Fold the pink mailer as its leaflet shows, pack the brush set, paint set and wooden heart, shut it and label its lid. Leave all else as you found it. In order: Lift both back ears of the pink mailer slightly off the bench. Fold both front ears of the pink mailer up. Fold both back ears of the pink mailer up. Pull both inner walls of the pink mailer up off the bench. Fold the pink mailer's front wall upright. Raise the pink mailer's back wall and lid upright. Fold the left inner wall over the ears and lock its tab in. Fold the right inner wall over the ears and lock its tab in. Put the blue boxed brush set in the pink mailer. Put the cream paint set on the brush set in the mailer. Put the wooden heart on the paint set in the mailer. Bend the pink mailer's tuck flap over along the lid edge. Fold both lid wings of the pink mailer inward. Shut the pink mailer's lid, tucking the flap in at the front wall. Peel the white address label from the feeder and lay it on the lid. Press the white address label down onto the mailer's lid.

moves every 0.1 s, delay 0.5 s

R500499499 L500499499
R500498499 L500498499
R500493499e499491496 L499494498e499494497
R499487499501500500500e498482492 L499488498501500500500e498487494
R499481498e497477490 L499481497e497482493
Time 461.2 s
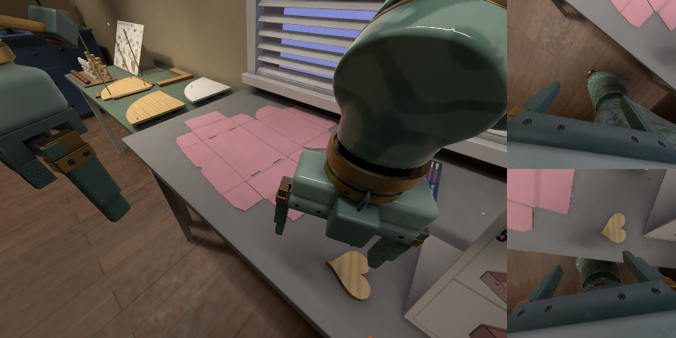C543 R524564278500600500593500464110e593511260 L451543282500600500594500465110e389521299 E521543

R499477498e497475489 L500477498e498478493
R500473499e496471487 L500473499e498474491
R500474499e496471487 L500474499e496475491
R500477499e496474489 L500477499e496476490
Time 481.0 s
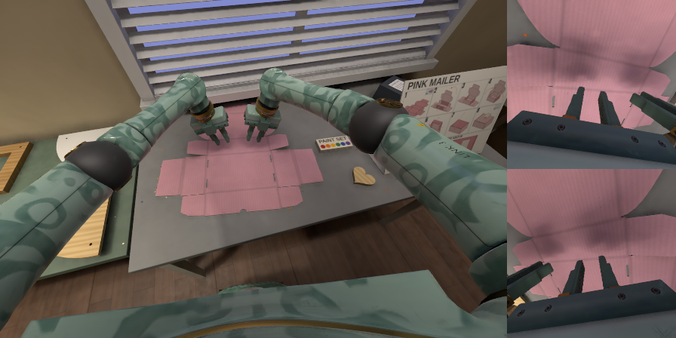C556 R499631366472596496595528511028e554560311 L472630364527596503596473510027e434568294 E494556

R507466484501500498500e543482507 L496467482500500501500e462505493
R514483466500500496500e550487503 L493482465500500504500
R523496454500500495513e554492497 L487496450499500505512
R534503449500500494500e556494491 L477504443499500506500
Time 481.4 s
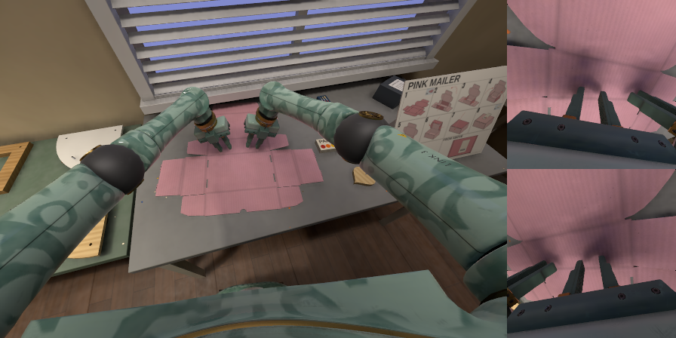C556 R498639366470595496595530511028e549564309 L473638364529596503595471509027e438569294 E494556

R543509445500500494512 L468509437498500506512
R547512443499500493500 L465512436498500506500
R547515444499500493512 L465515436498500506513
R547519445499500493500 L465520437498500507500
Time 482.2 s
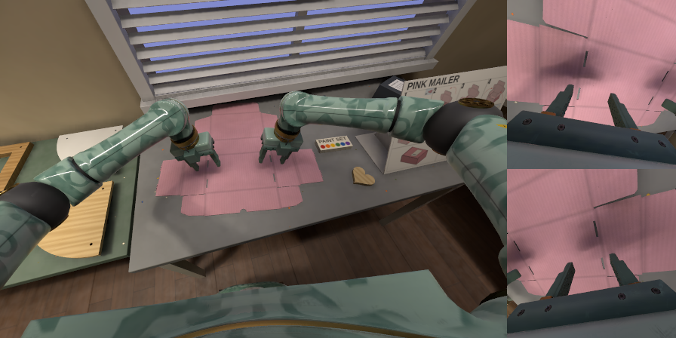C556 R517630338481598499598519511065e589556306 L460629333518598504598481510064e401578278 E494556

R500508500 L500508499
R500503499 L500503499
hold
hold
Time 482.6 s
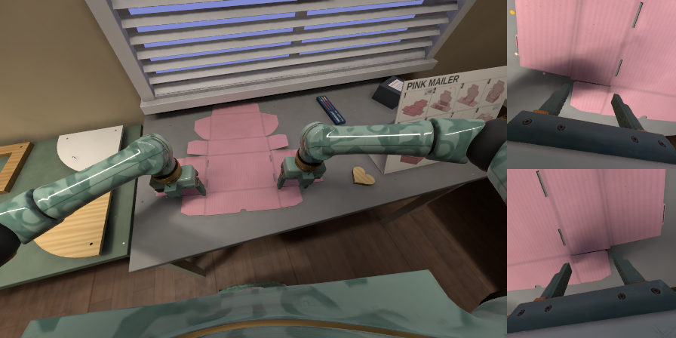C556 R531638321488599499599512511077e602558299 L450637314511599503599488510077e389580265 E494556

R495503498500500497500 L503502500499500503500
R491503498501500495500 L506502500499500506500
R490502498500500496500 L507502501
R492500499 L506500501
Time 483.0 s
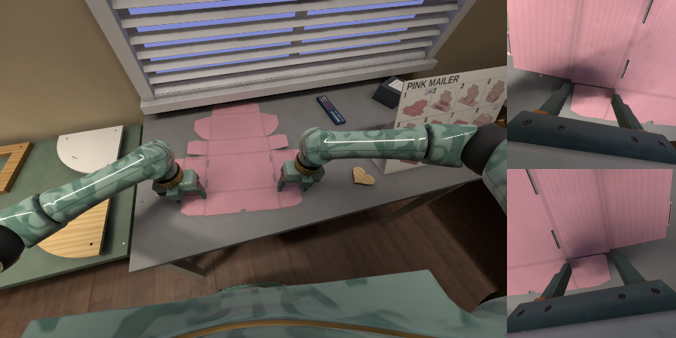C556 R531641321489599499599511511077e601560299 L449641313511599502599489510077e390581264 E494556

hold
hold
R498497499 L503496500
R498494499 L503493500
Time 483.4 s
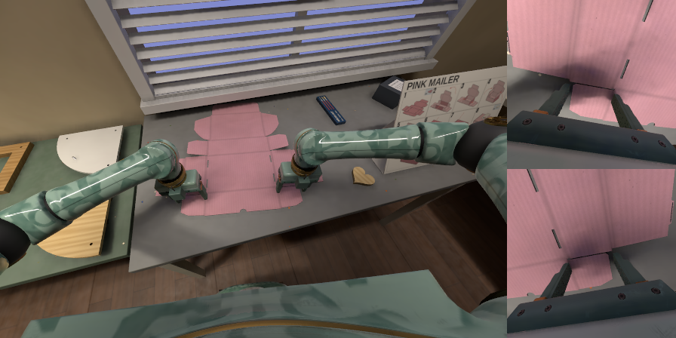C556 R530641321494600499599506511077e598560301 L450641313506600501599493510077e392581266 E494556

R497489499 L503490500
R496486499 L504487499
R493482499 L507482500
R490478498 L510478500
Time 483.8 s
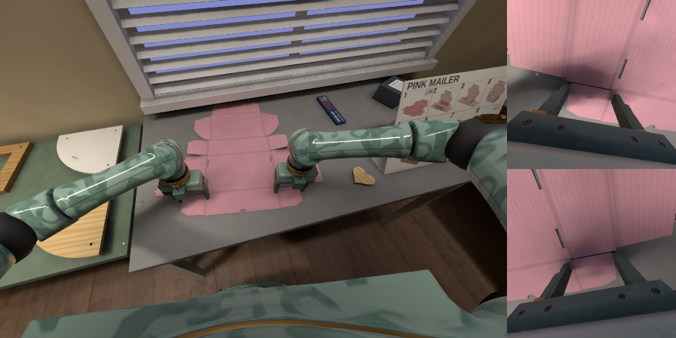C556 R529642321496600499599504511078e596560302 L451641313505600501599495511078e393581267 E494556

R487477498 L514477501
R487480498500500502500 L514480501e505496509
R499485500500499506500 L501485500501501495500
R513493501500499508500 L487493498501500492500
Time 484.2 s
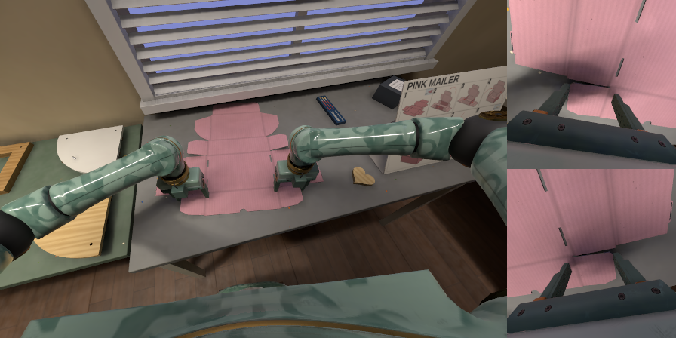C556 R528638321495600499599505511078e596558302 L452638313505600501599495510078e392580268 E494556

R519508501500500504500 L481507497500500496500
R516520501500500498500 L485520498500500502500
R509517501 L491518499
R503507500500500498500 L497507500500500502500
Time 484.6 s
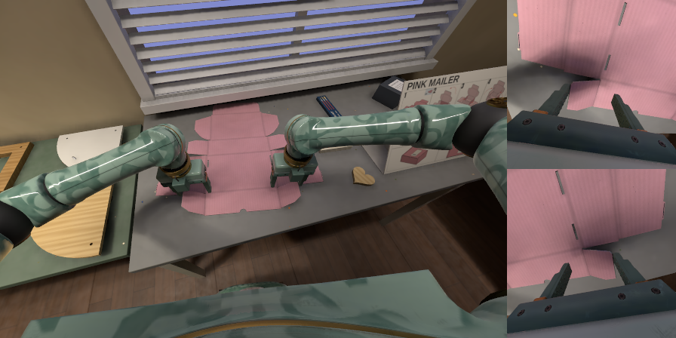C556 R524630320495600499599505511077e595554304 L455629314505600501599495511078e393576272 E494556

hold
hold
R496512500 L503513500
R492523499 L505524500500500499500
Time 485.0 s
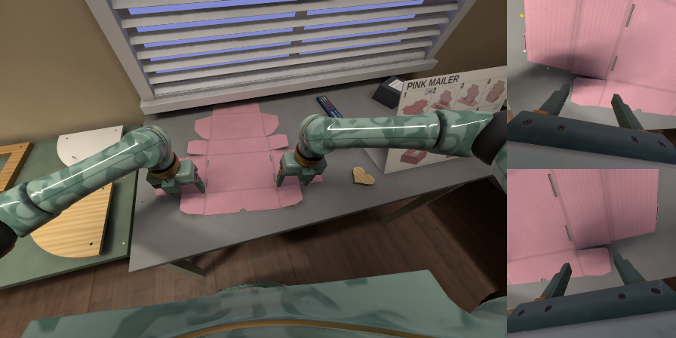C556 R530632321490600499599510511077e601555300 L450631313509600501599491510077e389577267 E494556

R491518498500501502500 L507518500500500498500
R492502499500501504500 L508502501500500496500
R494490499500500505500 L507489500501500495500
R493483498500500505500 L508482500501500495500
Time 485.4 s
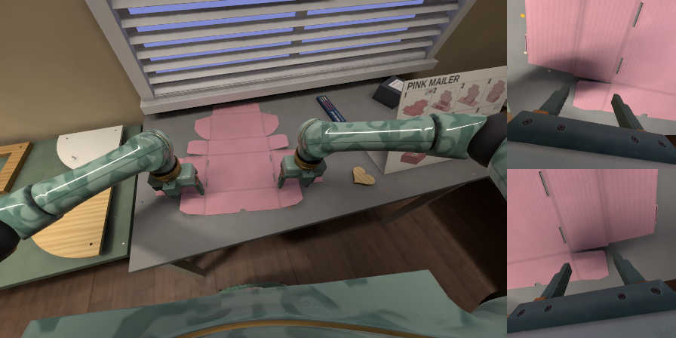C556 R531634321492600499599508511077e601556300 L449633313507600501599492510077e389578266 E494556

R484474498500500506500 L516474501501500494497
R475468497499500507489 L525468502500500493500
R469471497499500507500 L532472502500501493491
R467480496499500506481 L532481503501500494476
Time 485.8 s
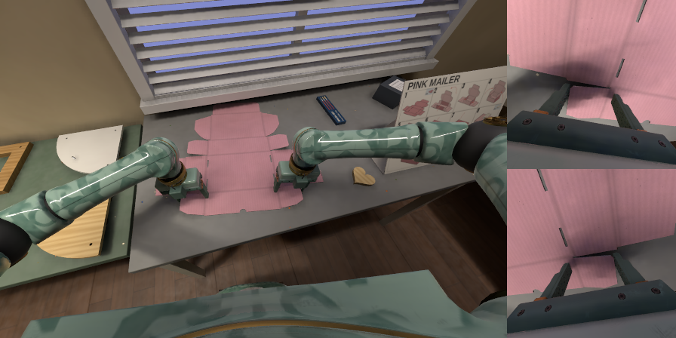C556 R528640320489599499599511510077e599560300 L452639314510599501599490510078e392581265 E494556

R469493496500500505500 L531493502501500495500
R472503497500500504485 L528503502500500496484
R476514497500500504500 L524514501500500496500e517516501
R480521498500500504492 L519521502501500496492e515520495
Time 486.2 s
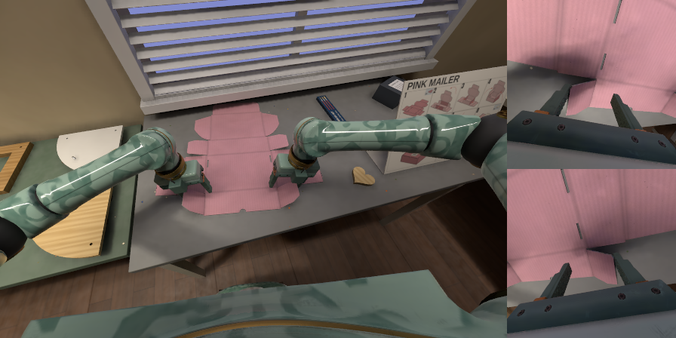C556 R522630320482598498598518510070e599557301 L458630314518598502598482510075e391579268 E494556

R486528498500500504500 L514528501501500496500
R490529499500500503500 L510530501
R495520499 L505521500
R499504499 L501504499500500499500
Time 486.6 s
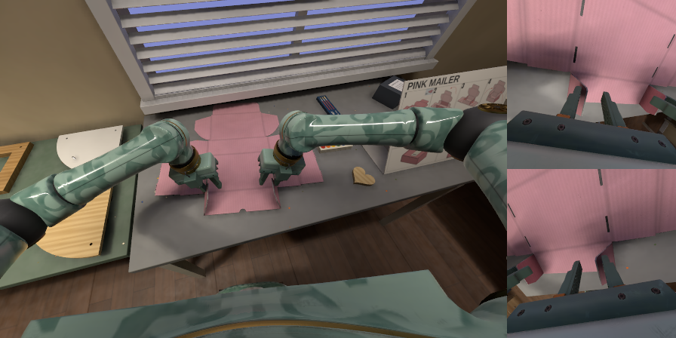C556 R509626319475597498596525510036e592557305 L470626315525597503596475510035e397580273 E494556

R500481499e503486504 L500481499
R501463504500500500512 L499463504500500500513
R504465524500500497500 L492465523500500503500
R508481546500500494525 L483481544500500506517
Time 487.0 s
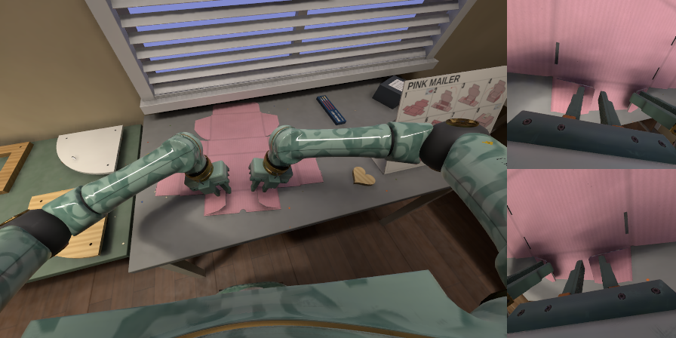C556 R502636318470595497595530510028e587565304 L477636316529596503595471509027e403587270 E494556

R518496560500500493500 L470496555499500507500
R529503563501500493512 L459503556499500508512
R536506562501500492500 L453505554500500508500
R536507561501500492512 L454507553500500508513
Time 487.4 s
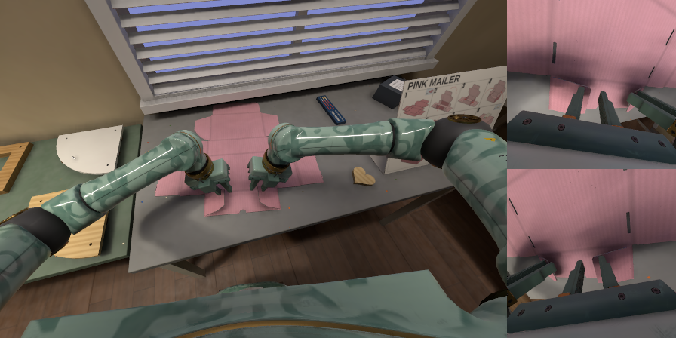C556 R502631318470595497595530510028e588561305 L477631316530595503595470510035e402585272 E494556

R534512558502500492500 L455513550500500508500
R530517550502500493500 L461517544500500507500
R521514533 L474513529501500505500
R511507516501500497500 L486506515501500503500
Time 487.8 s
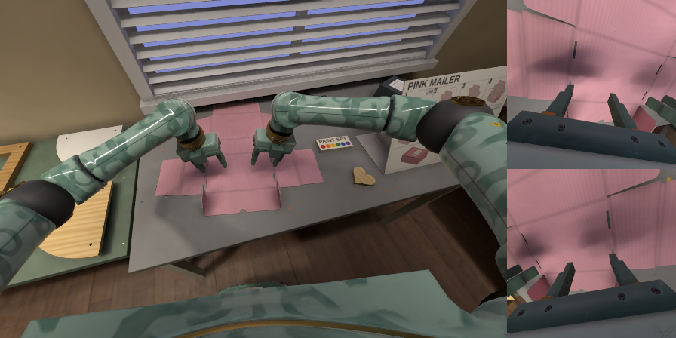C556 R510627340479598497597521510065e583556308 L465627337520598501597480510064e406577281 E494556

R504501506 L494502505
R501500501
L500500500
hold
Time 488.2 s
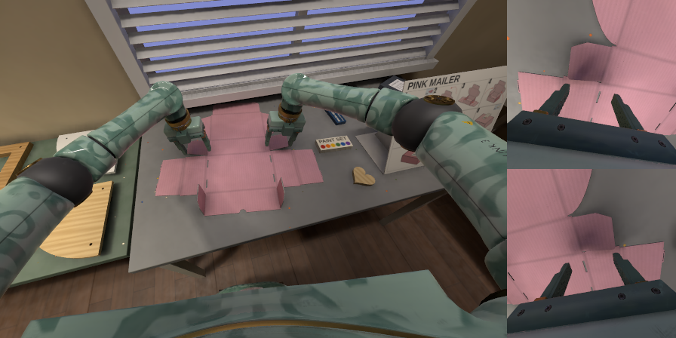C556 R523632364490599498599510511077e572558310 L448632357510599500599490510077e417571290 E494556

hold
hold
R496511500 L504510500
R492521500500501501500 L507518501
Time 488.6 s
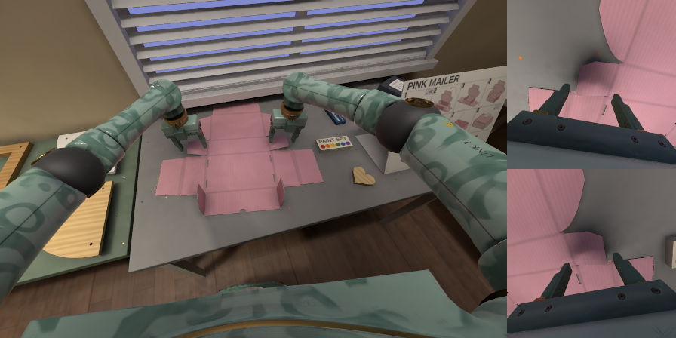C556 R526634369493600499599508511077e567559311 L444634361508600500599492510077e421569292 E494556

R490516499500501502500 L509513501500500499500
R492501499500500504500 L508500501501500497500
R493489498500500505500 L508489500501500496500
R492482498500500505500 L509483500501500495497
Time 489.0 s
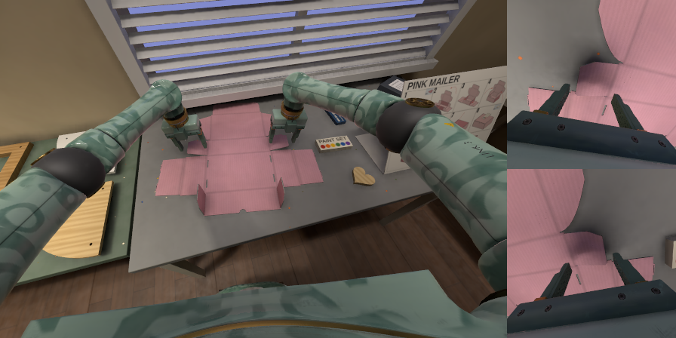C556 R526635369493600499599507511077e568559311 L444634362508600501599492510077e421569292 E494556

R484474498500500506500 L518474501501500493500
R475468497499500507489 L526469502501500492500
R468472496499500507500 L532473502500500493491
R467481496500500506484e489492504 L533482502500500494476
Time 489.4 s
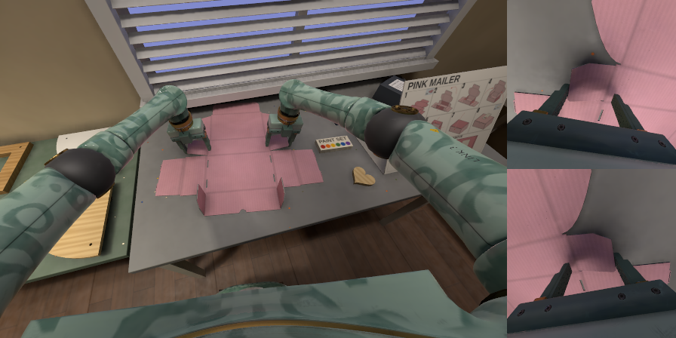C556 R523639369489599498599511510077e563562310 L447638362510599501599490510078e425570292 E494556

R470494497500500504500e484496502 L530495502500500496500
R473504497500500503484 L526505502501500497484
R476513497499500504500 L523514502501500496500
R481520498500500505492 L519521501500500495492
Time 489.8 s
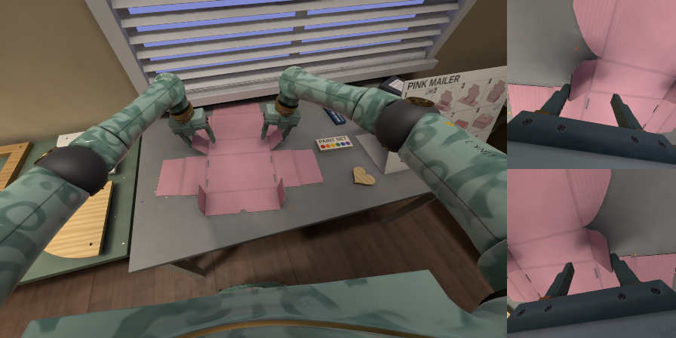C556 R515628368481598498598519510067e567559311 L455628363519598502598481510067e422569292 E494556

R486528498500500504500 L514528501500500496500
R490531499500500503500 L510530500501500497500
R495521499 L505520500
R499504499 L501504500
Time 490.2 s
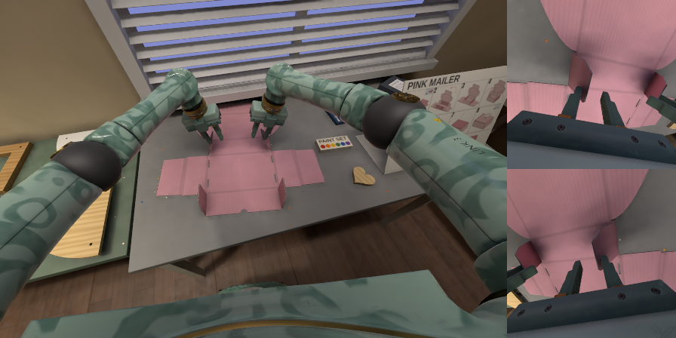C556 R503627367475597498596525510036e560557312 L467627364524597503597476509035e428567294 E494556

R500481500 L500481500500500500500
R501463498500500500510 L499463498500500500510
R508464484501500498500 L495464483500500502500
R517480468500500496510e551486503 L489479466500500504520
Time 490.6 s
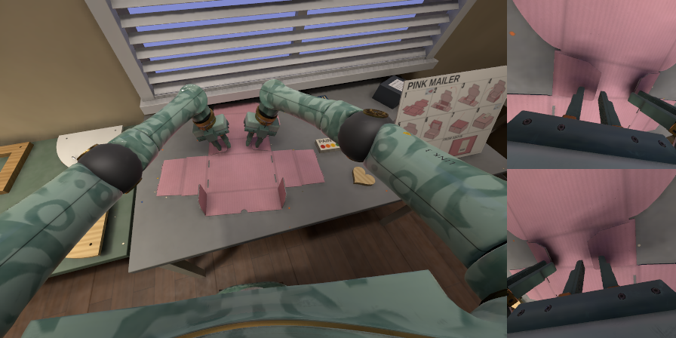C556 R497638366470595496595530510027e551563309 L472638364530596503595470509027e437569294 E494556

R533496468500500495500 L473495463499500505500
R549504477500500495510 L455504469499500505510
R558508484499500495500 L445508473499500505500
R561509486499500494510 L443508475499500505510
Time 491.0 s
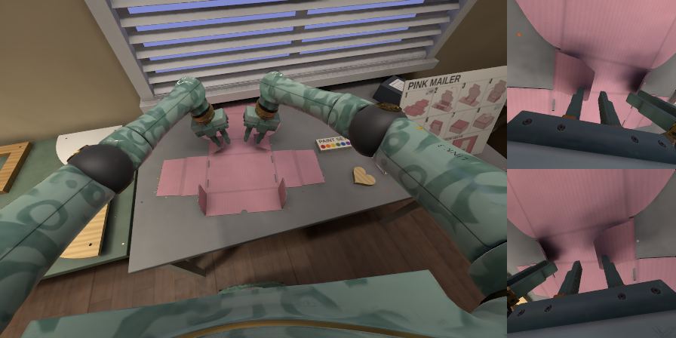C556 R498629365470595497595530510038e555561310 L472629363529596503595471509037e434569294 E494556

R561509486500500494500 L443508476498500505500
R560511487500500495510 L443509476498500506510
R559514487500499495500 L445513476499500506500
R555518488500500494500 L448517478499501505500
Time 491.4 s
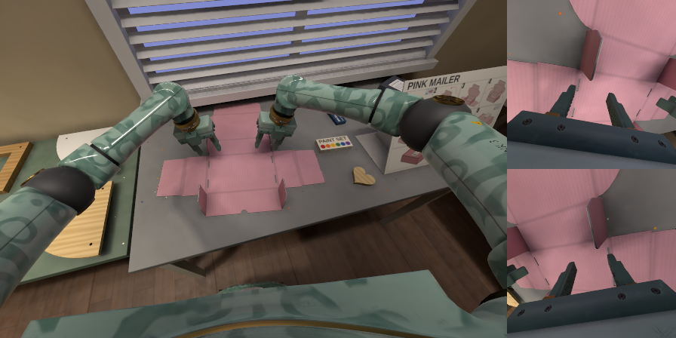C556 R513628354477597499597523510058e577557310 L459627350522597503597477510057e414575286 E494556

R537519492 L466519485499500504500
R514518497 L486518494
R502515500 L498515499
R499510500 L500510500
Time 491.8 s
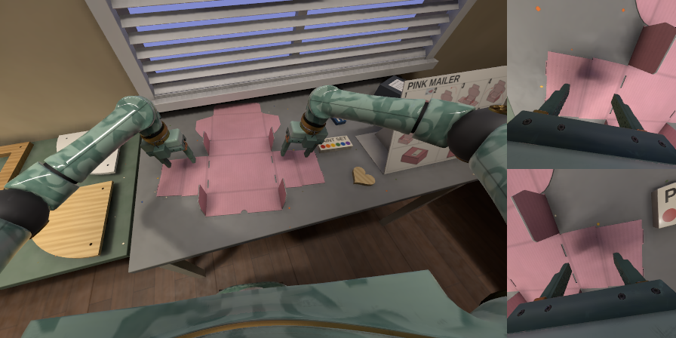C556 R538632349484599499598516510078e595557303 L436631340515599502598485510077e397576275 E494556

R500504499 L501504499
R500502499 L501501499
hold
hold
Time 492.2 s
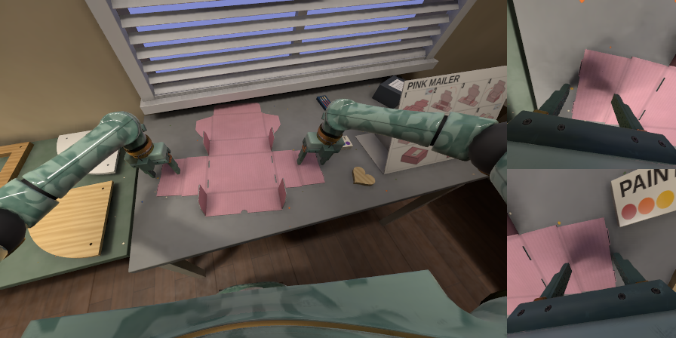C556 R550639347488599499599512510078e603559297 L424639335511599501599489510077e390578268 E494556

R499503497500500497500 L506502499500500503500
R497504496500500494500 L511503498500500505500
R495503495 L513502498500500504500
R494501496 L510500499
L506500500
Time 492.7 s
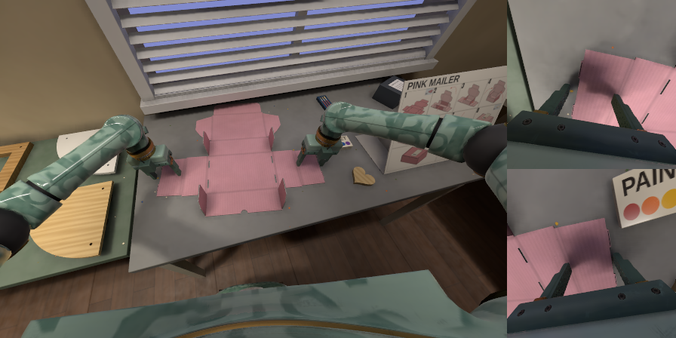C556 R550641347489599499599511510078e603560298 L424641335510599501599490510077e391579268 E494556

R496500498 L503499500
R497498498 L503497500
R497494499e501494501 L503494500
R497489499500500501500 L504489500
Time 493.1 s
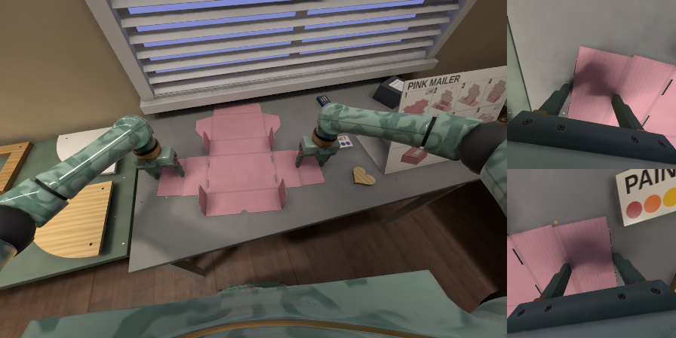C556 R550642346495600500599505511078e601560299 L427641335504600501599496510078e393579269 E494556

R495486499 L505485500
R493482498 L507482500
R490478499 L510479501
R486477498 L514478501
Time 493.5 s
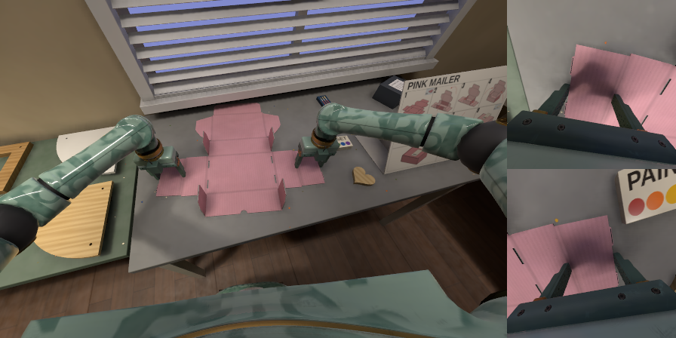C556 R549641345495600500599505510079e600560299 L428641334503600501599496510078e393579270 E494556

R483480498 L517479501
R480482497 L520482501
R482485498 L517486501500501497500
R501495500499500506500 L498495500500501493500
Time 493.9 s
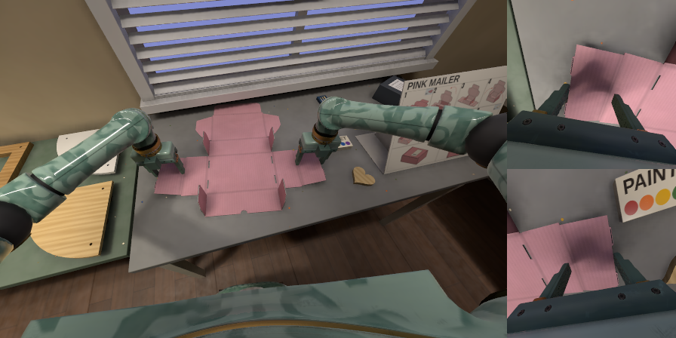C556 R548635346496600500599504510079e601556300 L428635335503600501599497510079e392577270 E494556

R522505502499500509500 L478505498500500491500
R528517502500500505500 L473516497500500496500
R519522501501500499500 L481522497500500502500
R509517500500500497500 L491517499500500503500
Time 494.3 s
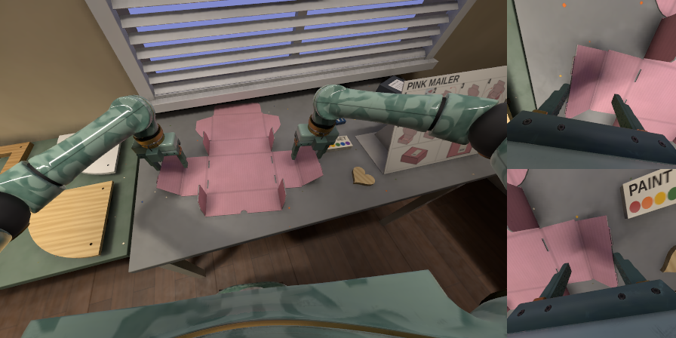C556 R543627345496600500599504510079e600552302 L434627335503600501599497510079e393574274 E494556

R503506500
hold
hold
R498513499 L504513500
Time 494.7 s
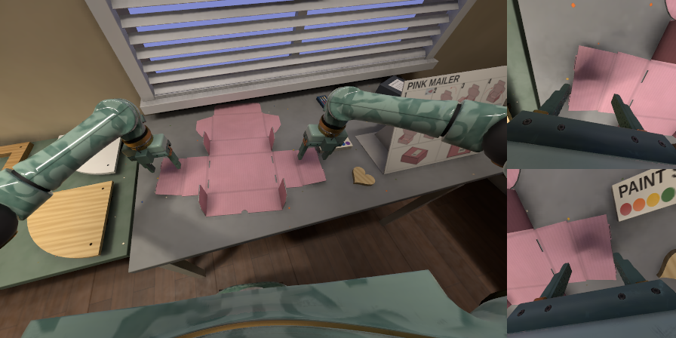C556 R550631346490599499599510510078e605554298 L427630335510600500599490509077e389574270 E494556

R496524499 L507524500
R494518499500500502500 L509518500501500498500
R493502499500500504500 L508502500501500497500
R493490498500500505500 L507490499501500496500
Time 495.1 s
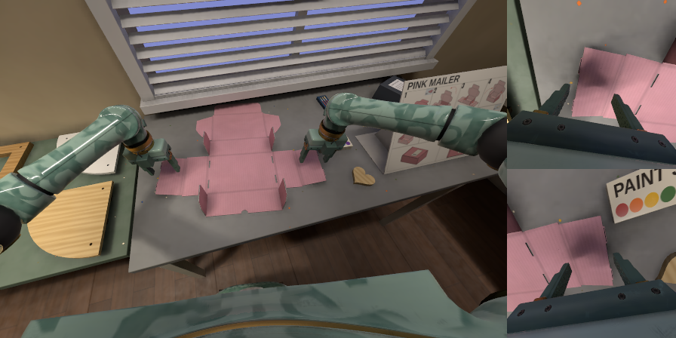C556 R551634346492600499599508510078e604555298 L425633335508600500599492510077e390576269 E494556

R493485498500500505491 L507483500501500495491
R489478499500500505500 L510478501501501494500
R482474498500499505479 L518476501500501494479
R480478498500499501500 L520480501500500499500
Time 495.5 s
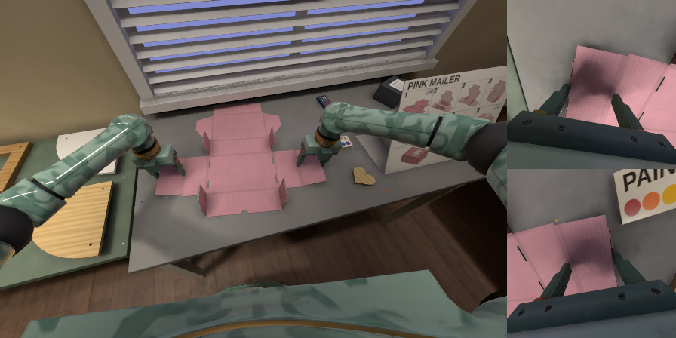C556 R550640345490600499599510510078e602559298 L428640334509600501599491510077e392579269 E494556

R481485498500500496478 L519485501500500504478
R483493498500500491500 L517493501499500509500
R486499498501500488483 L513500501498500512483
R494502499501500490500 L505502501499500510500
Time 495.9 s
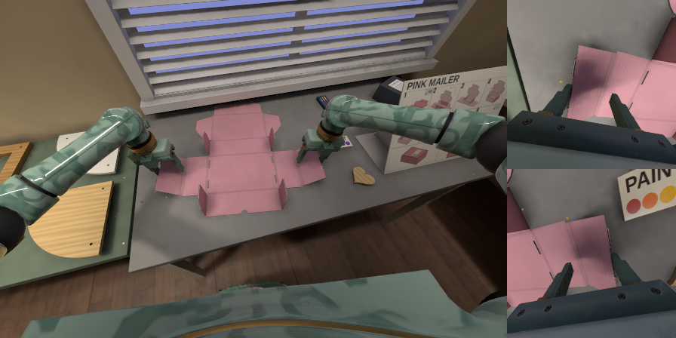C556 R547633345485599499598515510056e604557298 L430632335515599502598485509056e390577269 E494556

R501500500501500494489 L499500500500500506489
R503500500 L497500499500500503500
R501500499500500499500 L499500499
hold
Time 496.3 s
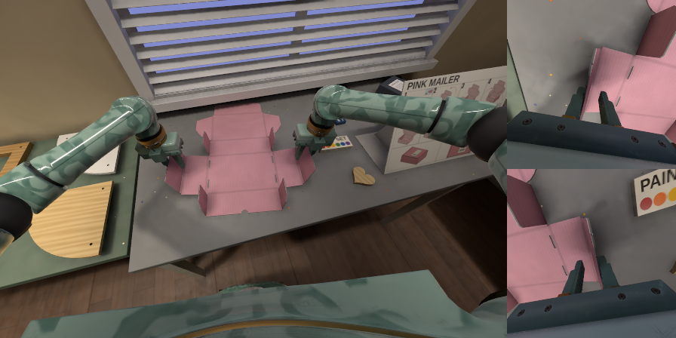C556 R540628345492600499599508510015e600554301 L438628336507600501599493509014e393574274 E494556

R501499500
R501499500
hold
hold
